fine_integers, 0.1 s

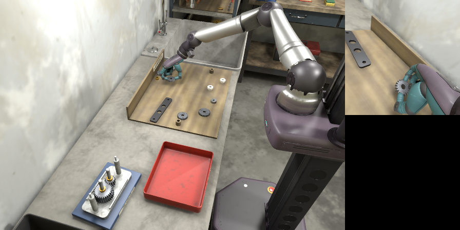R 575 -296 891, -5 17 -99, 97 26 0, 19, tips 17 23 107, 17 69 108, 6 43 67, -10 40 59, -21 39 54. Base. Camera 357 810 1697, 13 -72 -68, -98 -20 1
57502,-29608,89108,-18227,-23832,-1561,1869,1721,2262,10665,1685,6926,10832,640,4338,6749,-976,4000,5930,-2075,3938,5369,0,0,0

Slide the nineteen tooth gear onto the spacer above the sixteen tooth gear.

57492,-29587,90298,-18228,-23820,-1569,367,1724,2650,10525,1736,6332,10652,640,4335,6545,-994,4058,5758,-2040,3956,5247,-19,-3,0
